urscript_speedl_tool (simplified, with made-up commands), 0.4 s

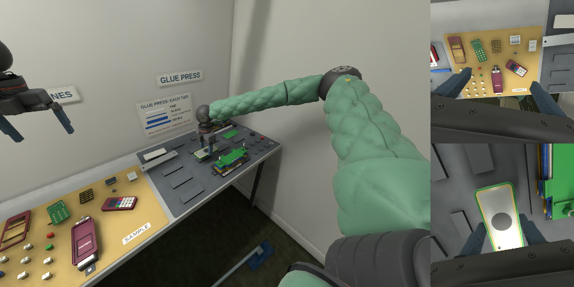R -46 485 611, 0 100 0, 64 0 -77, 62. L -510 229 366, 0 100 0, 92 0 38, 110. Base. Camera 551, 0 59 81, 100 0 0

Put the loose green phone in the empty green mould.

right: speedl(in_tool([0.123, 0.168, -0.115, 0.00, 0.00, 0.00]), a=5)
right: rq_move(127)
left: speedl(in_tool([-0.002, 0.002, -0.002, 0.00, 0.00, 0.00]), a=5)
left: rq_move(0)
set_base([0.000, 0.000, 0.000])
